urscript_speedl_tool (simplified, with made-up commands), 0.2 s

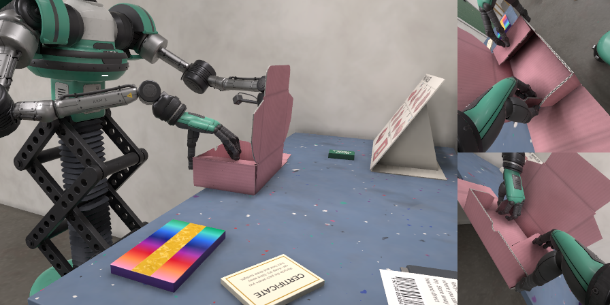R -34 240 852, 24 97 1, 96 -24 10, 95, tips 20 -11 123, 21 96 127, 4 102 125, -12 99 121, -28 101 104. L 107 290 1023, 17 98 12, 34 -17 93, 13, tips 14 -42 122, 22 -58 124, 5 -84 122, -13 -89 121, -28 -74 109. Base. Camera 1089, 0 25 97, 100 -1 0

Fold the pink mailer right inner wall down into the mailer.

right: speedl(in_tool([-0.028, -0.017, 0.008, -0.17, 0.28, -0.95]), a=5)
right: rq_move(9)
right: set_thumb([0.000, 0.000, 0.000])
right: set_index([-0.001, 0.017, -0.001])
right: set_middle([0.002, -0.005, -0.005])
right: set_ring([0.000, -0.028, 0.001])
right: set_little([0.000, 0.010, -0.005])
left: speedl(in_tool([0.000, 0.000, 0.000, 0.00, 0.00, 0.00]), a=5)
left: rq_move(255)
left: set_thumb([0.000, 0.000, 0.000])
left: set_index([0.000, 0.000, 0.000])
left: set_middle([0.000, 0.000, 0.000])
left: set_ring([0.000, 0.000, 0.000])
left: set_little([0.000, 0.000, 0.000])
set_base([0.000, 0.000, 0.00])
